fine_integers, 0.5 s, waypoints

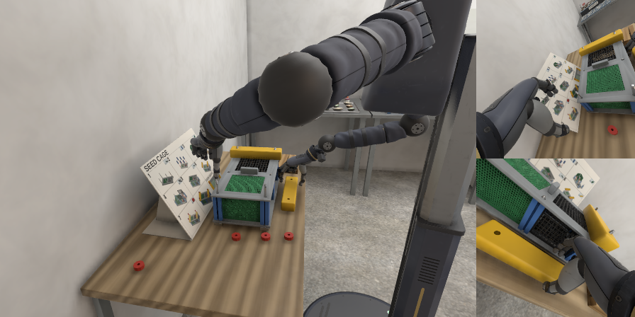R 389 -182 50, 17 4 -99, 96 24 17, 67, tips 15 5 124, 24 88 125, 6 88 125, -10 40 66, -22 39 60. L 502 251 290, 17 -17 -97, -70 67 -24, 74, tips 15 -2 124, 24 -91 125, 6 -91 125, -10 -41 66, -22 -39 59. Base. Camera 62 910 647, 43 -81 -40, -89 -46 -3
38885,-18171,4956,18673,23855,2068,6722,1495,546,12432,2365,8773,12535,610,8762,12510,-994,4005,6614,-2170,3905,5951,50160,25079,29003,-11914,27895,-3451,7421,1469,-183,12440,2404,-9092,12546,595,-9115,12545,-961,-4058,6562,-2155,-3916,5931,0,0,0

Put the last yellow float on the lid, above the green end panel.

38844,-18262,2945,18661,23847,2069,5046,1500,1289,12433,2362,7824,12535,606,7818,12514,-978,4027,6612,-2156,3905,5973,50214,25075,29060,-11914,27895,-3446,7461,1475,-190,12442,2402,-9110,12545,591,-9132,12546,-963,-4057,6566,-2125,-3901,5881,-5,0,-6
